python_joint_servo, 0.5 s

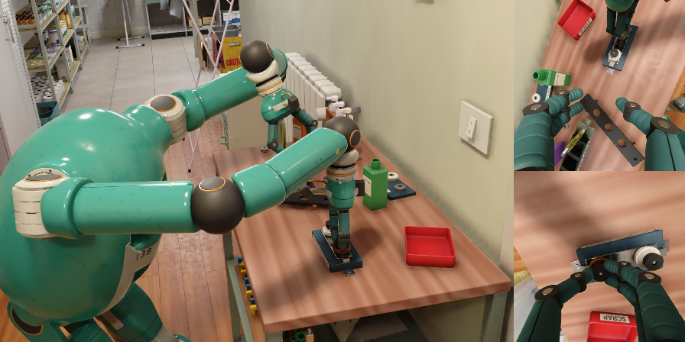R joints 118 25 -68 63 89 -97 -45, 567 47 57, 0 0 -100, -32 95 0, 12, tips 0 -15 145, 12 14 146, -12 14 146. L joints 104 79 -38 131 -85 102 -59, 442 200 185, 41 -4 -91, -65 -71 -26, 46, tips 0 32 145, 12 -31 147, -12 -31 147. Torso joints 388. Base. Camera 752 -947 688, -31 85 -42, 95 31 -6
right.servo_j([2.057, 0.440, -1.187, 1.100, 1.561, -1.698, -0.786])
right.gripper.move(0.012)
right.move_thumb(0.000, -0.015, 0.145)
right.move_index(0.012, 0.014, 0.146)
right.move_middle(-0.012, 0.014, 0.146)
left.servo_j([1.819, 1.387, -0.666, 2.280, -1.484, 1.785, -1.025])
left.gripper.move(0.046)
left.move_thumb(0.000, 0.032, 0.145)
left.move_index(0.012, -0.031, 0.147)
left.move_middle(-0.012, -0.031, 0.147)
torso.move(0.388)
base.move(0.000, 0.000, 0.000)

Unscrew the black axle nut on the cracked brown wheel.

right.servo_j([2.059, 0.430, -1.184, 1.085, 1.556, -1.703, -1.872])
right.gripper.move(0.000)
right.move_thumb(0.000, 0.014, 0.128)
right.move_index(0.012, -0.008, 0.135)
right.move_middle(-0.012, -0.009, 0.135)
left.servo_j([1.817, 1.388, -0.666, 2.281, -1.485, 1.784, -1.025])
left.gripper.move(0.047)
left.move_thumb(0.000, 0.033, 0.146)
